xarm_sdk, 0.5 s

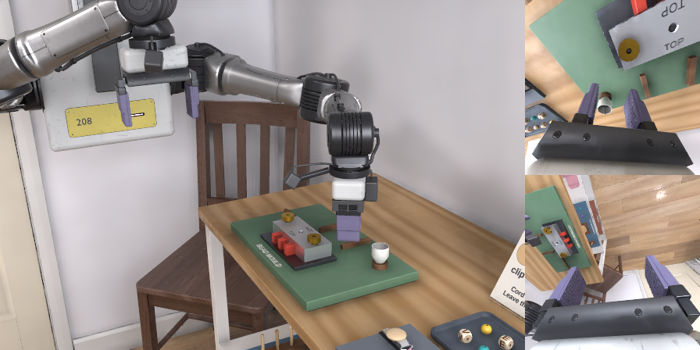R 592 24 324, 0 0 -100, 0 -100 0, 94. L 664 324 91, 0 0 -100, -84 54 0, 42. Camera 1488 -138 527, -89 33 -33, 36 93 -5
right.set_servo_cartesian([591.5, 24.4, 324.1, 180.0, 0.0, 0.0])
right.set_gripper_position(850)
left.set_servo_cartesian([663.6, 324.5, 91.4, -179.8, -0.2, -122.5])
left.set_gripper_position(384)

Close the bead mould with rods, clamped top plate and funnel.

right.set_servo_cartesian([591.5, 24.2, 324.2, 180.0, 0.0, 0.0])
left.set_servo_cartesian([699.0, 367.3, 83.9, -180.1, 0.1, -110.9])
